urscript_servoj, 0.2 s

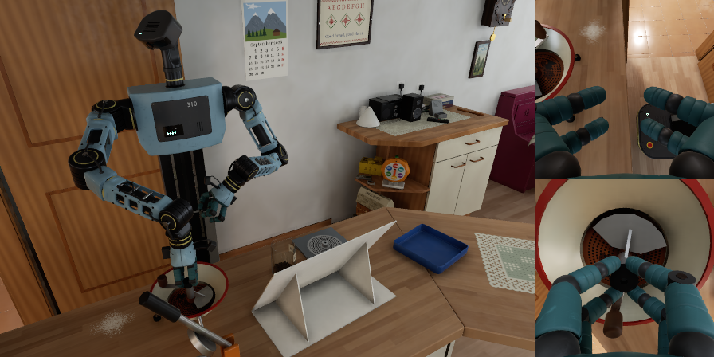R joints 75 22 -93 66 81 -76 61, 556 -123 1055, 0 0 -100, 96 -26 0, 4, tips 19 -12 130, 19 9 129, -19 10 130, -19 -10 130. L joints 6 27 -34 123 -120 75 -133, 338 -19 1111, -1 -74 -67, -100 1 0, 32, tips 19 24 109, 19 -24 109, -19 -24 109, -19 24 109. Torso joints 935. Base. Camera 1368 -199 1765, -83 34 -45, 40 92 -4
servoj([1.3112, 0.3845, -1.6280, 1.1496, 1.4085, -1.3304, 1.0593]) # right
rq_move(245) # right
set_thumb([0.019, -0.012, 0.130]) # right
set_index([0.019, 0.009, 0.129]) # right
set_middle([-0.019, 0.010, 0.130]) # right
set_ring([-0.019, -0.010, 0.130]) # right
servoj([0.1109, 0.4684, -0.6002, 2.1548, -2.0888, 1.3081, -2.3290]) # left
rq_move(181) # left
set_thumb([0.019, 0.024, 0.109]) # left
set_index([0.019, -0.024, 0.109]) # left
set_middle([-0.019, -0.024, 0.109]) # left
set_ring([-0.019, 0.024, 0.109]) # left
set_torso([0.935])
set_base([0.000, 0.000, 0.0000])

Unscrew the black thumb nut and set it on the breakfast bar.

servoj([1.3295, 0.3871, -1.6513, 1.1539, 1.4315, -1.3235, 0.4025]) # right
rq_move(255) # right
set_thumb([0.018, -0.007, 0.128]) # right
set_index([0.019, 0.000, 0.126]) # right
set_middle([-0.019, 0.001, 0.126]) # right
set_ring([-0.019, -0.001, 0.126]) # right
servoj([0.1120, 0.4684, -0.6002, 2.1584, -2.0897, 1.3102, -2.3254]) # left
rq_move(180) # left
set_thumb([0.019, 0.025, 0.109]) # left
set_torso([0.934])
